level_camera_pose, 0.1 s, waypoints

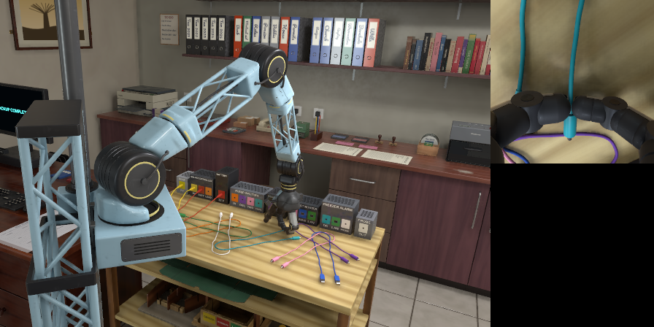R 187 751 1472, 0 100 1, -40 -1 92, 0, tips 0 -14 157, 30 111 168, 0 10 159, -30 111 168. Base. Camera 1565, 1 31 95, 100 -4 0
R547688618500600501460499592000t500500500i500500500m500500500r500500500 B500500500

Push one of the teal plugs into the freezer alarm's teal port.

R547682618500600500460500592000t500501499i500497502m500497499r500494503
